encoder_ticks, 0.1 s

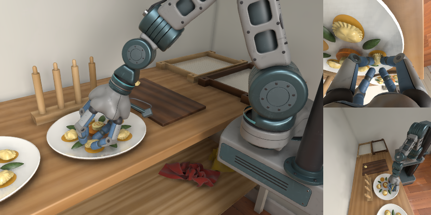R joints -94 63 15 127 -12 11 -63, 377 444 39, 29 41 -87, -21 91 36, 24, tips 0 -23 156, 24 0 157, 0 20 156, -20 0 156. Torso joints 571. Base. Camera -176 719 435, 64 -62 -45, -68 -73 4
975,2767,2215,3491,1914,2169,1332,24,0,-23,156,24,0,157,0,20,156,-20,0,156,571,0,0,2048

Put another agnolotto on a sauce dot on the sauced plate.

976,2765,2221,3490,1914,2164,1330,23,0,-23,156,22,0,156,0,20,156,-20,0,156,571,0,0,2048
